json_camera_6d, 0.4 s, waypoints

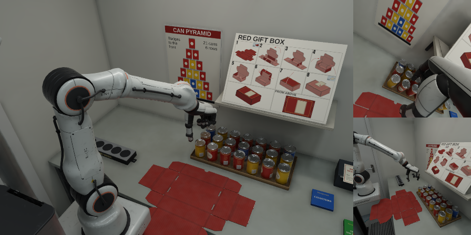R 92 59 1222, 5 82 57, 57 -49 65, 55, tips 21 13 177, 22 117 178, 9 62 105, -14 57 94, -30 55 85. Base. Camera 1011, -6 -81 -58
{"arm": {"position": [0.092, 0.059, 1.222], "rotation": [-0.817, -0.299, 0.492, 0.574, -0.492, 0.654], "gripper": 0.055, "thumb": [0.021, 0.013, 0.177], "index": [0.022, 0.117, 0.178], "middle": [0.009, 0.062, 0.105], "ring": [-0.014, 0.057, 0.094], "little": [-0.030, 0.055, 0.085]}, "base": [0.000, 0.000, 0.000]}

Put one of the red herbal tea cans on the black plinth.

{"arm": {"position": [0.156, 0.087, 1.238], "rotation": [-0.691, -0.387, 0.611, 0.720, -0.435, 0.540], "gripper": 0.042, "thumb": [0.021, 0.022, 0.177], "index": [0.022, 0.110, 0.178], "middle": [0.009, 0.061, 0.106], "ring": [-0.014, 0.058, 0.093], "little": [-0.031, 0.055, 0.086]}, "base": [0.000, 0.000, 0.000]}
